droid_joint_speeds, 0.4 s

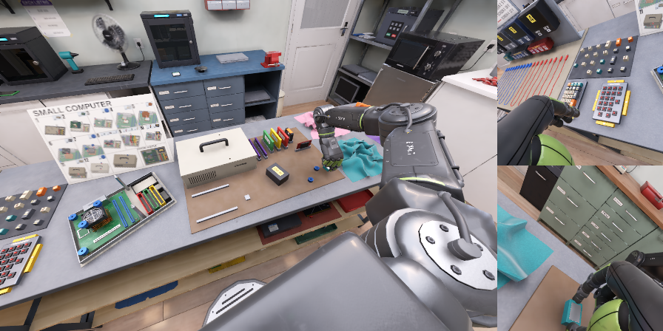R joints 90 63 -122 57 -74 101 -4, 354 -566 38, 0 0 -100, -99 11 0, 11, tips 14 30 124, 20 68 126, 6 43 64, -10 41 58, -21 41 52. L joints -11 66 40 129 54 -104 47, 349 469 220, 0 0 -100, -82 -57 0, 96, tips 15 12 123, 21 -106 124, 4 -106 125, -13 -107 122, -28 -104 102. Torso joints 467. Base. Head -28 48. Camera 92 -38 574, 59 -31 -74, -47 -88 0

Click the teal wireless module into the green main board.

[0.42, 0.03, -0.08, 0.52, 0.10, 0.20, 0.47, 1.00, 0.004, 0.000, 0.000, 0.000, 0.000, 0.000, 0.000, 0.003, -0.001, 0.000, 0.000, 0.000, 0.000, 0.000, 0.000, 0.02, 0.02, 0.00, -0.01, 0.02, -0.01, 0.01, 0.00, 0.000, 0.000, 0.000, 0.000, 0.000, 0.000, 0.000, 0.000, 0.000, 0.000, 0.000, 0.000, 0.000, 0.000, 0.000, -0.008, 0.000, 0.000, 0.000, 0.00, 0.00]
